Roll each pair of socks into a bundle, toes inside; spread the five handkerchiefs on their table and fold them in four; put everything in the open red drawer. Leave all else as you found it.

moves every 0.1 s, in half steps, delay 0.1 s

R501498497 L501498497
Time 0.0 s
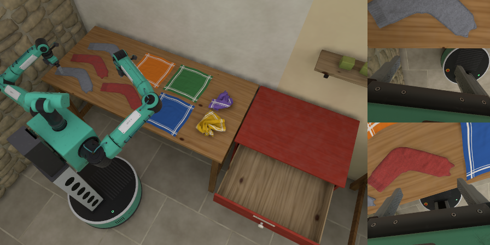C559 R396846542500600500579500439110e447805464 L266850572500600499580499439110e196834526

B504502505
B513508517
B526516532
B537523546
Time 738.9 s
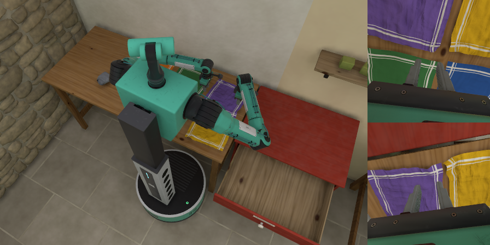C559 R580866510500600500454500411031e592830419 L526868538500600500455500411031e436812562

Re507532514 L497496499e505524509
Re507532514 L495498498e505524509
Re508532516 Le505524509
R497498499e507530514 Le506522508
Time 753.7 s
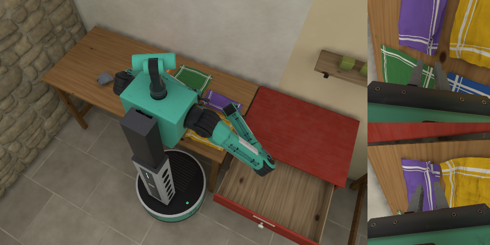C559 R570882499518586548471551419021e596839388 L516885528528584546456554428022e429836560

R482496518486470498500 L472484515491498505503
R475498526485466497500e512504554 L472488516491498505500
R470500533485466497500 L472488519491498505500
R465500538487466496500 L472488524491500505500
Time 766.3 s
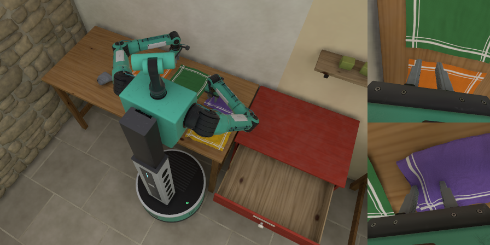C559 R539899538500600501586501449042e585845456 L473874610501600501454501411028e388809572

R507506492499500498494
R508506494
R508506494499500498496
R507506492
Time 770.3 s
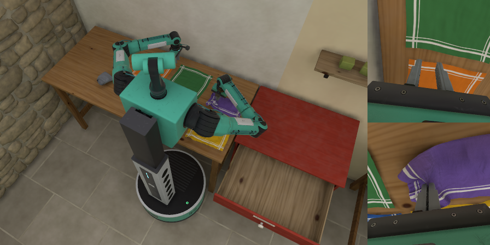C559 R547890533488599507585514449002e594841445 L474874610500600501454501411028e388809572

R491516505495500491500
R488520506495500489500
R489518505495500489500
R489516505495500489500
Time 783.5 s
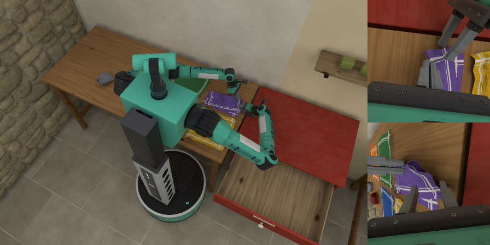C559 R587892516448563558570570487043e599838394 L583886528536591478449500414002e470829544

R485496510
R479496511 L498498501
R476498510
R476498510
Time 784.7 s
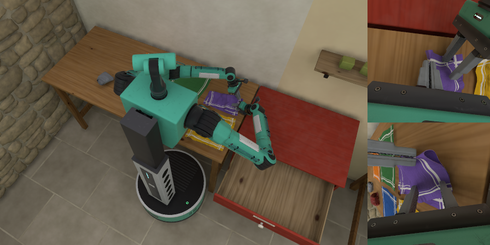C559 R577892518448563558570570487043e598840395 L584886530536591478449500414002e470829544

hold
hold
hold
R511496490
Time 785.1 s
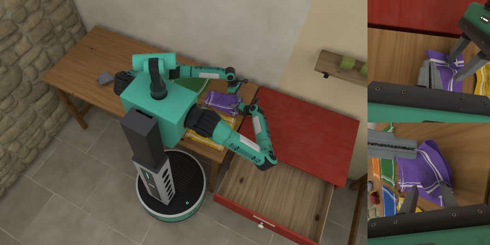C559 R575892517448563558570570487043e598838394 L584886530536591478449500414002e470829544

R524494481 L495496498
R528494476
R528496479 L496496497
R528496479 L496496497
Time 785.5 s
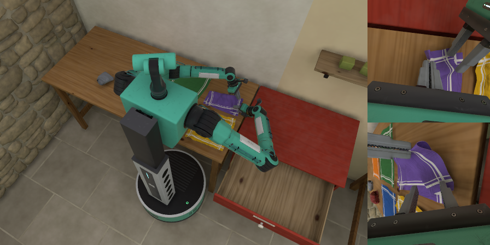C559 R580892514448563558570570487043e599836391 L583885530536591478449500414002e470829544

R528494479
R520490478496502497500 L494502492
R511486477491502496500 L490506485
R508484476488502495500 L488508481
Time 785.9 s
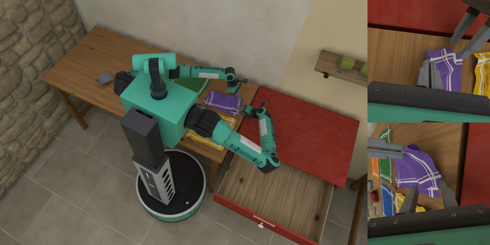C559 R586891510448563558570570487043e600833388 L583885529536591478449500414002e470829544

R508484476487502496500 L488510481
R508482476489502497500 L490510480
R511482477489502497500 L491510482
R511482477488502495500 L491508482
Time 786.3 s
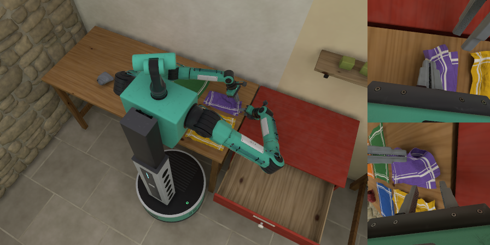C559 R588888504452570553572566479043e603826385 L581888525536591478449500414002e468831544

R511484477488502495500 L491510482
R508484476488502495500 L495512489
R508484476488504495500 L498516496
R508482476489504497500 L501516502
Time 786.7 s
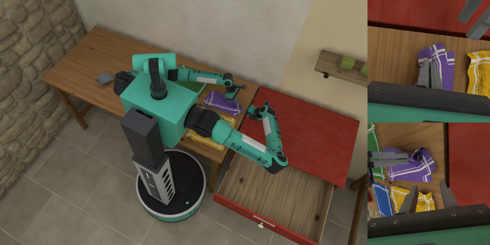C559 R591884499455576547574561472043e605820383 L580891522536591478449500414002e467833543

R509484478489502497500 L501516502e508498494
R504490487 L500516500
R500496496497500499500 L499516503
R497498499 L501516506
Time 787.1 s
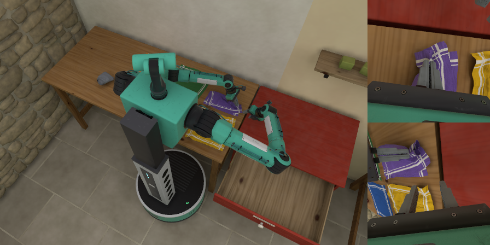C559 R593882495458580543575557466043e607815381 L581894522536591478448500414002e468834542

L503514510
L502514513
L502512513500500500510
L503508510500500500507
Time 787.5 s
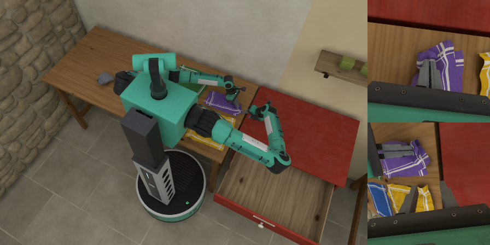C559 R593882495458581542575557466043e607815381 L582899524536591478448500414002e469835540

L503502505500500500506
L502498504
L500496504502500499509
L500496504
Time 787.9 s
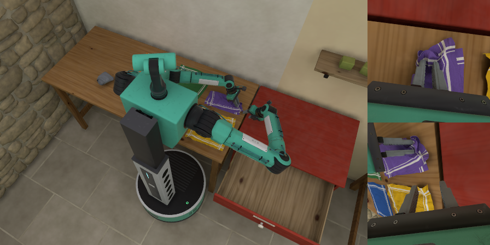C559 R593882495458580542575557466043e607815381 L583900526536591478448500414014e471834539

L500498504500500500507
L502498504
L502498504500500500507
L501498506
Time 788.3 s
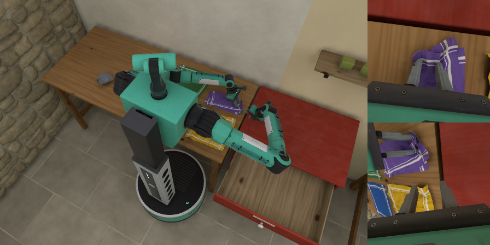C559 R593882495458580542575557466043e607815381 L583900527536591478448500414027e471834539

L499496507
L497484504
L494470501
L492464502
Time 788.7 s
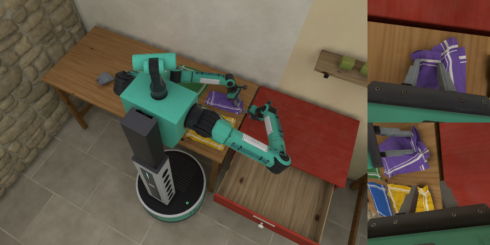C559 R593882495458580542575557466043e607815381 L584899528536591478448500414034e472833539

L490464503
L492464502
L494466501
L496478500
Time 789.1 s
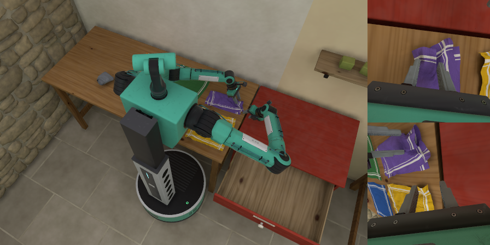C559 R593882495458580542575557466043e607815381 L583892529536591479448500414034e470831543

hold
hold
R495498507496512500500 L475496504502500504500
R495498516488526499500 L452494511506498508500e476492528
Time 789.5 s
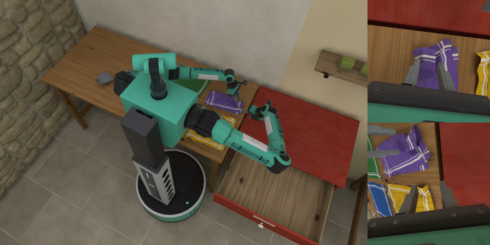C559 R593882495458580542575557466043e607815381 L582889529536591478448500414034e469830543

R494496519486530498500 L443494516507498510500
R494498519486530498497 L445492515505498511500
R496500518486530498497 L445494515506498512500
R495498516487530500500 L446494514506498512500
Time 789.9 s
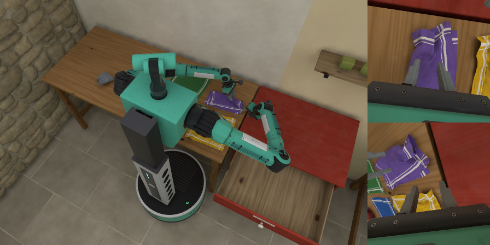C559 R592882499467585542566552446040e607817384 L572888532530594483450500414034e463829550

R496496518487530500500 L446494514505498511500
R495498516486530498500 L446494514505498511500
R493498517486530498500 L445494515506498512500
R495500516487530500500 L445494515506498512500
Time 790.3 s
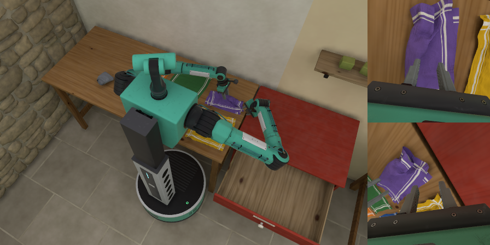C559 R592882503477589539551545427040e607821388 L560887535522597488451500413034e456828555

R495498516487530500500 L446494514505500511500
R495498516486530498497 L446492514505500511500
R493498517486530498500 L446492514506498512500e479484520
R495498516487530500500 L445494515506498512500
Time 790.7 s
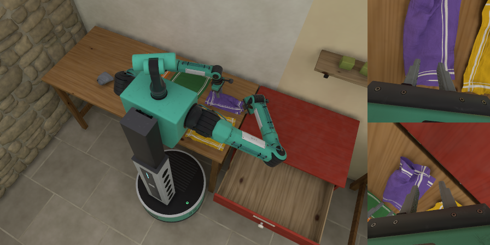C559 R591882506485593534533537413037e606825395 L549886538514599493452500412034e450827559

R495498516487530500500 L446494514505498511500
R494498514486530498500 L446494514505498511497
R492496515486530498500 L445492515506498512500
R494498514487530500497e496514545 L448492513505498511500
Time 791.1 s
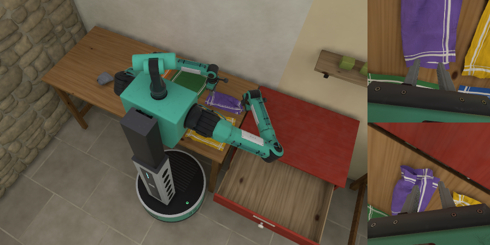C559 R590882510492596526512527404037e605830403 L538885542505600497453500411033e444824563

R494498514487530500500 L468496507504498507500
R492498515486530498500
R492498515486530498500
R492498515487530500500
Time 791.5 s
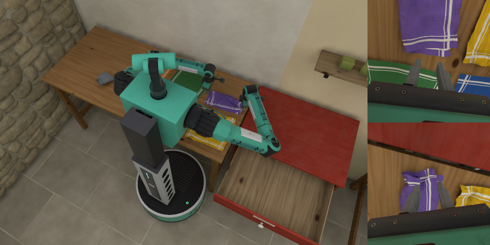C559 R589882513497599517489517402034e604834412 L531884544500600500455500411031e440823565

R492496515487530500500
R492496515486530498497 L497496499
R494496514486530498500
R493498513487526500500
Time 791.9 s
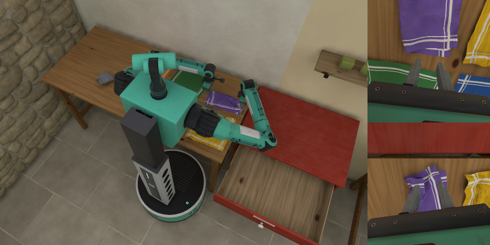C559 R588882517500600507466506406031e602837422 L531884544500600500455500411031e440823565

R495496507491516500500
R496498502497506499500
R497498499
hold
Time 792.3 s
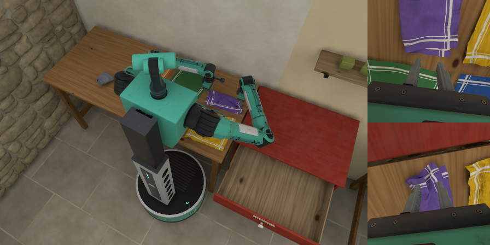C559 R587882519500600500454500411031e600839427 L531884544500600500455500411031e440823565

hold
hold
R498506496500498500500 L501508488502496499500
R501514493500496500500 L504516478502490499500
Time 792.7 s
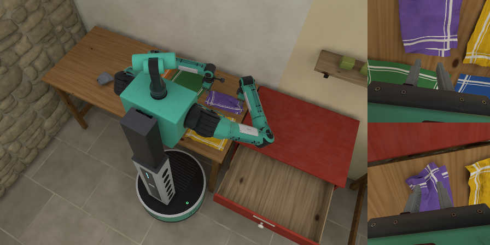C559 R587882519500600500454500411031e600839427 L531884544500600500455500411031e440823565

R501518493500496500500 L506520472500488500500
R501516493500496500500 L506520472500488500500
R501516493500494500500 L506520472500488500500
R501516493500494500497 L506518472499488498500
